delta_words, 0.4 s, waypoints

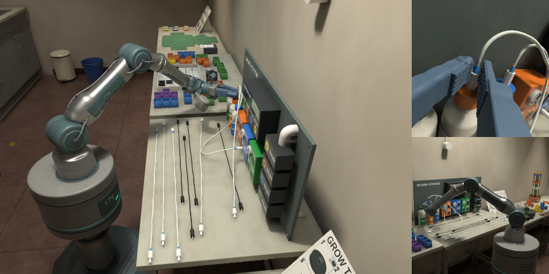R 151 642 1326, 92 1 -40, -40 0 -92, 12. Base. Camera 849, 0 56 83, 100 -1 0

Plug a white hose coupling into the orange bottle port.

R right 1 near 1 tipleft 1 close 12 B500500500
